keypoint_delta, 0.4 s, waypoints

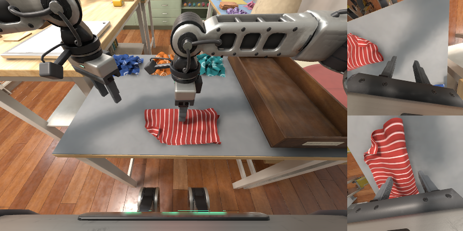R 26 303 260, 0 100 0, 0 0 100, 68. L -189 257 273, 0 100 0, -87 0 50, 45. Base. Head 0 53. Camera 352, 0 80 61, 100 0 0

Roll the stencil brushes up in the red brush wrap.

R499510500500501501500501501 B500500500
